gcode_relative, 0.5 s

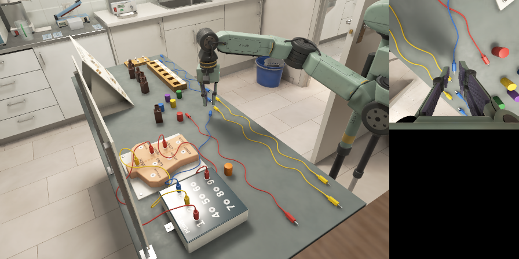R 575 -483 81, 0 0 -100, 79 -62 0, 20. Base. Camera 1032 283 611, -35 -71 -60, -87 49 -7

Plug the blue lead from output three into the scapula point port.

G91 G1 X-1.4 Y-1.1 Z-53.9 A0.0 B0.0 C1.0 S20.2
